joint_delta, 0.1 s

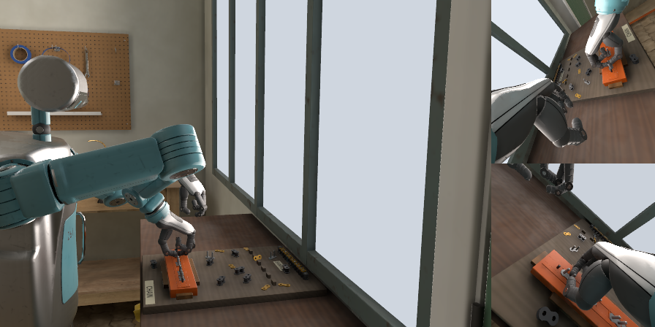R joints 116 0 -111 117 59 -75 122, 405 69 36, -4 9 -100, 100 9 -4, 0, tips 17 35 106, 19 51 108, 7 45 63. L joints 49 53 -19 119 81 -88 -10, 466 240 102, 0 0 -100, -57 82 0, 15, tips 17 -25 106, 17 -68 108, 6 -43 74. Torso joints 234. Base. Camera 310 -1067 445, 24 96 -13, 97 -24 1

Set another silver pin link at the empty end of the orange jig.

R499500499499500500500500t500498500i500502500m500500500 L500500500500500500500501t500500500i500500500m500500501
